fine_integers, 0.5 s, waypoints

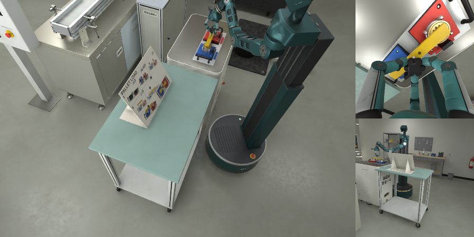R 245 -532 1009, 0 0 -100, -97 24 0, 34, tips 0 -25 152, 22 13 152, -22 13 151. Base. Camera 781 945 2128, -12 -54 -83, -99 15 5
24500,-53181,100893,-19347,24687,9,3399,0,-2535,15168,2196,1268,15191,-2181,1259,15122,0,0,0

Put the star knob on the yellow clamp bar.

24632,-52965,99991,-19413,24771,-83,1930,0,-1620,14850,860,526,14599,-981,759,14622,0,0,-4
